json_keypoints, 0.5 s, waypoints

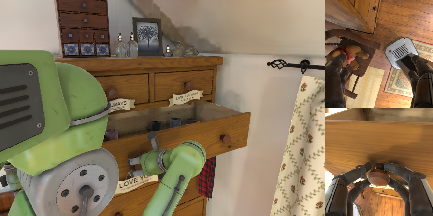R 459 -145 1229, 50 73 -46, 83 -56 0, 23, tips 20 -20 146, 18 18 144, -18 22 147, -18 -24 147. L 335 210 1087, 10 -6 -99, -56 -83 -1, 126, tips 18 74 147, 18 -74 147, -18 -74 147, -18 74 147. Camera -129 -388 1608, 93 25 -28, 26 -96 1
{"right": {"points": [399.6, -232.7, 1284.2, 441.6, -132.6, 1228.7, 476.9, -156.5, 1228.8], "thumb": [19.7, -20.3, 146.3], "index": [18.4, 18.3, 143.7], "middle": [-18.4, 22.5, 146.6], "ring": [-18.4, -24.2, 146.8]}, "left": {"points": [323.4, 217.2, 1206.3, 293.8, 149.8, 1086.7, 375.9, 270.6, 1087.5], "thumb": [18.4, 74.0, 146.6], "index": [18.4, -74.1, 146.5], "middle": [-18.4, -74.1, 146.5], "ring": [-18.4, 74.1, 146.5]}}

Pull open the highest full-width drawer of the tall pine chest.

{"right": {"points": [399.3, -232.1, 1284.7, 424.3, -120.9, 1228.9, 493.0, -166.9, 1229.2], "thumb": [18.7, -36.7, 146.9], "index": [18.4, 43.8, 146.6], "middle": [-18.4, 38.7, 146.5], "ring": [-18.4, -37.6, 146.6]}, "left": {"points": [322.7, 217.5, 1206.3, 293.1, 150.0, 1086.7, 375.3, 270.9, 1087.5]}}
